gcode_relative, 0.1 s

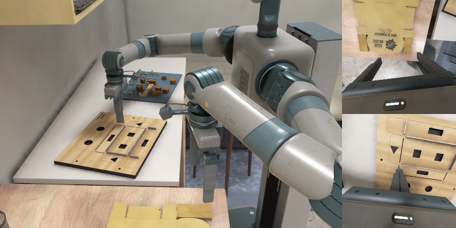R 562 -243 57, 0 0 -100, 42 91 0, 1. L 355 365 207, 0 0 -100, 0 -100 0, 128. Base. Camera 516 980 761, -12 -86 -50, -99 16 -3

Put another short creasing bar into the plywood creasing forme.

T1 G91 G1 X0.0 Y0.0 Z0.0 A0.0 B0.0 C0.0 S0.0
